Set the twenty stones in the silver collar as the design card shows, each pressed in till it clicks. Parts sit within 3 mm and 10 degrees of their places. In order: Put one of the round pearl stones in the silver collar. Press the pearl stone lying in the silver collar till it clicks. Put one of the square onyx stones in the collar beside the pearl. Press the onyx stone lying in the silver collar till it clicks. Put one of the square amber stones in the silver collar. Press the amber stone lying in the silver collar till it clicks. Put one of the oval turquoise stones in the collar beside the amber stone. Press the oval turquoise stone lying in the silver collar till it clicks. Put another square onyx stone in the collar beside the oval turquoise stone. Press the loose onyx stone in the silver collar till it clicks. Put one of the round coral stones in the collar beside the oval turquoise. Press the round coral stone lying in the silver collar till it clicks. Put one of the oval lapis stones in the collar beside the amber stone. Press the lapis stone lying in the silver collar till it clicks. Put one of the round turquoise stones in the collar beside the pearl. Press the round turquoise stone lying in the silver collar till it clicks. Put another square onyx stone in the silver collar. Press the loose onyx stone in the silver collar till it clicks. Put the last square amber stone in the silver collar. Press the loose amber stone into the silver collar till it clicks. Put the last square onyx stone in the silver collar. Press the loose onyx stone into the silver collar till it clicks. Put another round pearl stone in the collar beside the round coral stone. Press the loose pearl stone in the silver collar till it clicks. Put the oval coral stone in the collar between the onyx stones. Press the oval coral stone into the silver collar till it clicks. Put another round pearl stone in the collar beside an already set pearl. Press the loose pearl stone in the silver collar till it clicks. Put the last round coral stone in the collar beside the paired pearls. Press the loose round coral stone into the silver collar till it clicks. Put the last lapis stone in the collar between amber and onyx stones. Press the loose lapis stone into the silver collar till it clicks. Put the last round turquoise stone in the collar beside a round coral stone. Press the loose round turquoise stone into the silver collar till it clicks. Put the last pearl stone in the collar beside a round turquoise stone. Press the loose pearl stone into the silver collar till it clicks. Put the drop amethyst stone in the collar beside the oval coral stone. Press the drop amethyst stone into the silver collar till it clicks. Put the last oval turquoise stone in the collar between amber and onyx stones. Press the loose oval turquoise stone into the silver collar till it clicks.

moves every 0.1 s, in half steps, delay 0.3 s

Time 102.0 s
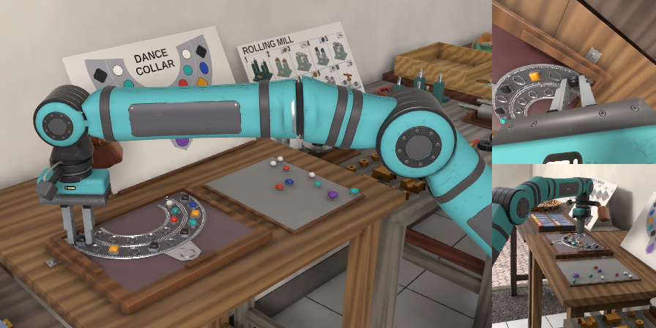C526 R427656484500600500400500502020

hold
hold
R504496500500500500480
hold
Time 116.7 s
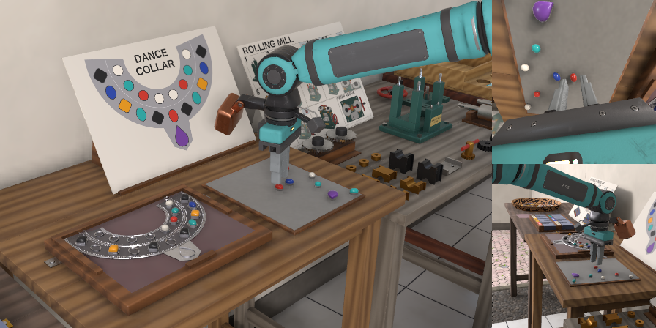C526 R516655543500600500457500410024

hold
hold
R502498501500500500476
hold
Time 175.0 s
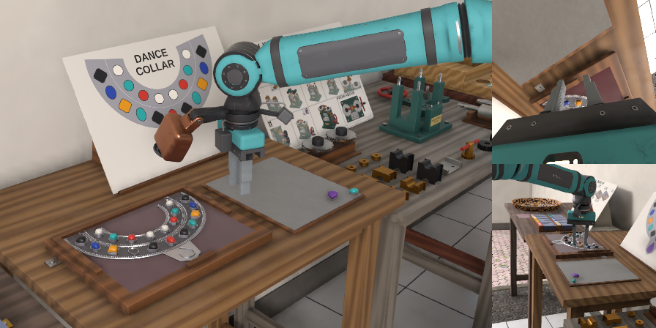C526 R499646517499600500548501413034

R641522555501420498500
R632526552501424498500
R609530543501438498500
R581528532501452498500
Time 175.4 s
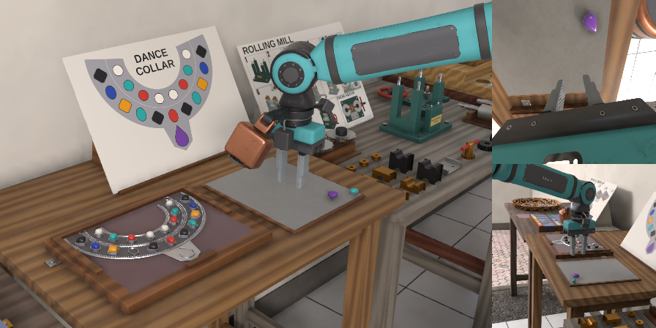C526 R524648527499600500584501446034

R547520518501472498500
hold
hold
hold
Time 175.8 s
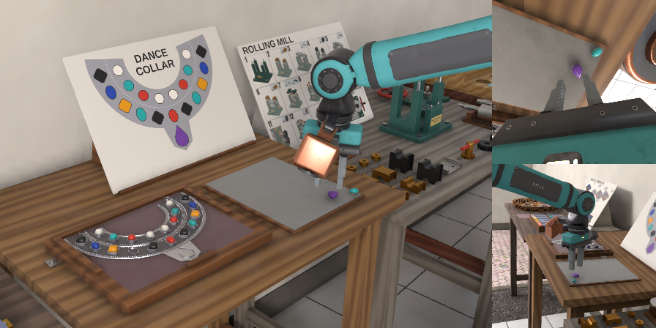C526 R540653533499600500597501476034

hold
R502512501
R502526501
R502530501
R500522500
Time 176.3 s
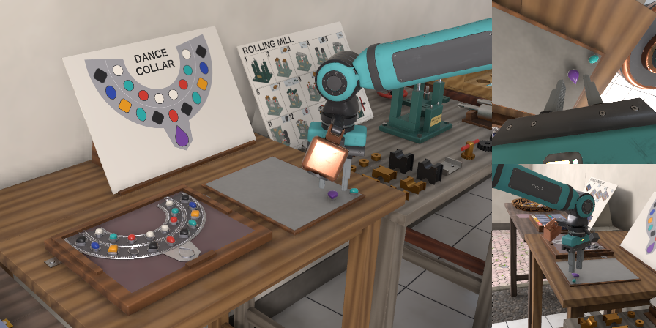C526 R543654534500600500598500482034

hold
hold
hold
R503498499500500500466
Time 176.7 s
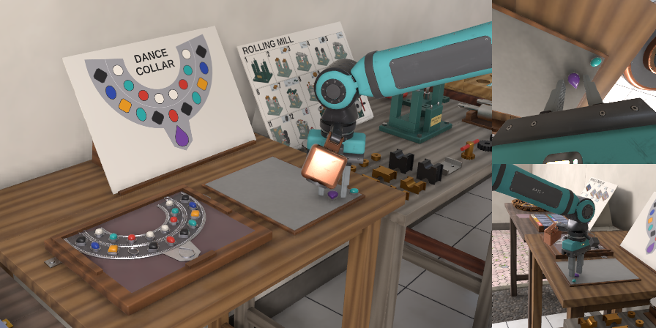C526 R543659535500600500598500482034

hold
hold
hold
R501488498
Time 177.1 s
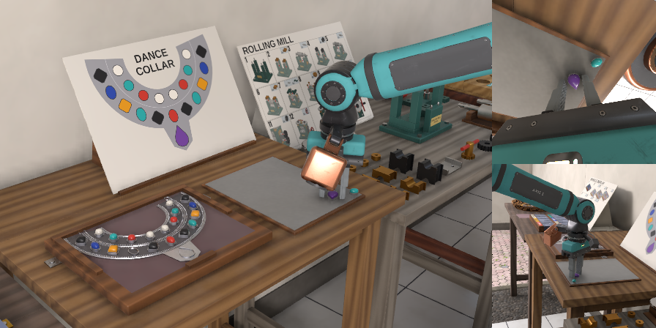C526 R543659535500600500598500482022

R501468498
R501462498
R503470499
hold
hold
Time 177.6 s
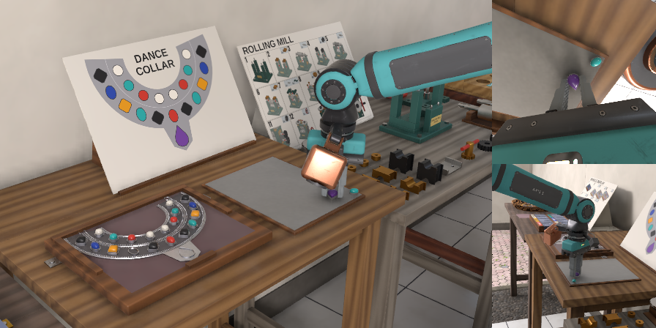C526 R543658535500600500598500482021

hold
R483482486500518500500
R461468467500542500500
R428458441500570500500
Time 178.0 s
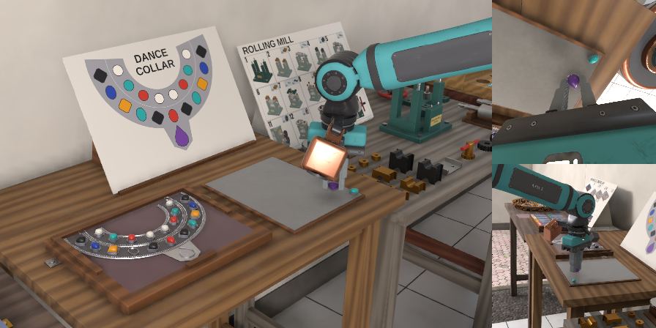C526 R543654535500600500598500482021

R405458421500590500500
R389464407499602502500
R382472400499606502500
R381480398499608502500
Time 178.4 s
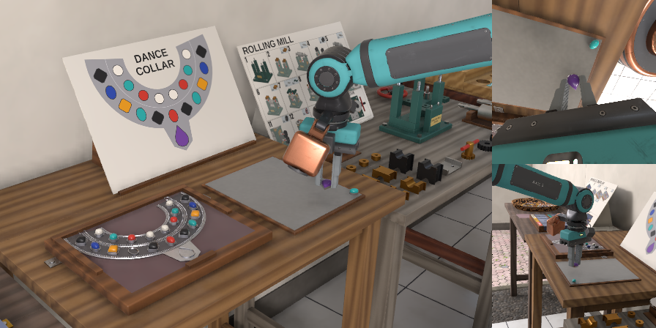C526 R537650530500600500592500462021

R379486397499608502500
R378492398499608502500
R378496398499608502500
R380502399499608502500
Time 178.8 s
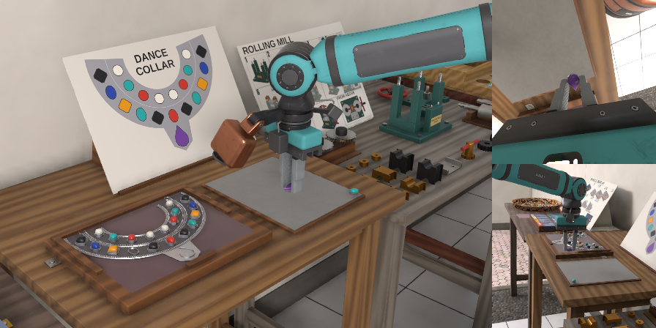C526 R518645514501600500553500415021

R382506400499608502500
R388512406501602503500
R399516415500592500500
R420522431500576500500
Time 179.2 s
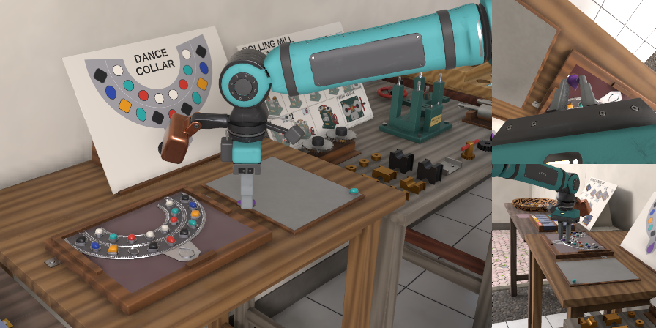C526 R497645497501600500492500400021

R440524448500560500500
R461526467499538502500
R477528480
R491526492
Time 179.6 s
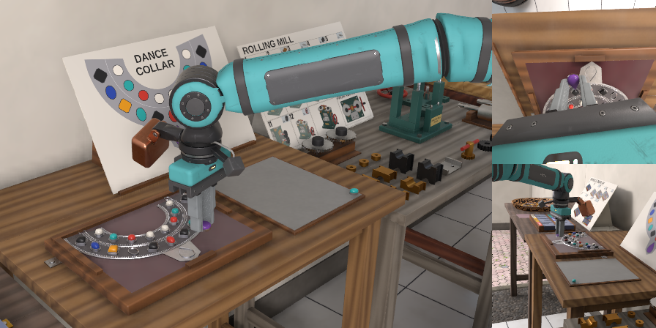C526 R478648482500600500440500420021

R498524496
R502518501
R502512501
hold
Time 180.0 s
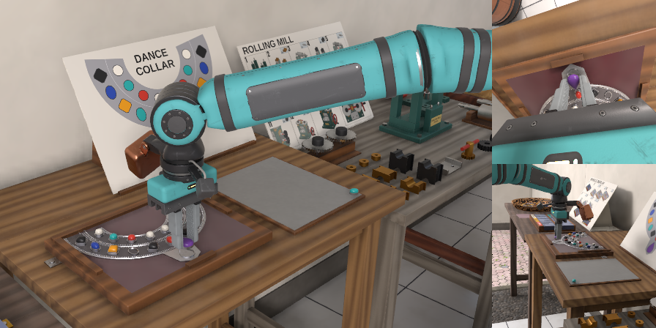C526 R473653477500600500428500431021

hold
hold
hold
R502498501500500500510
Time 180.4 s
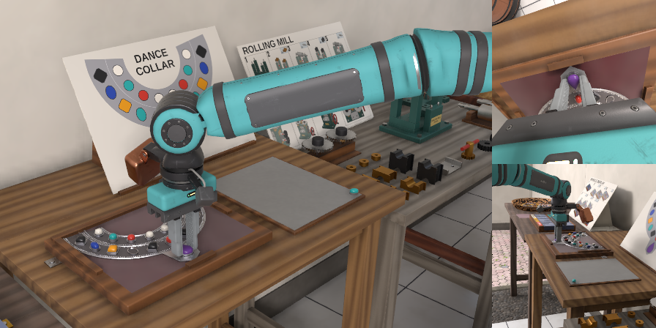C526 R473656477500600500427500431021

R502498501500500500507
hold
hold
R504494500
R503482499
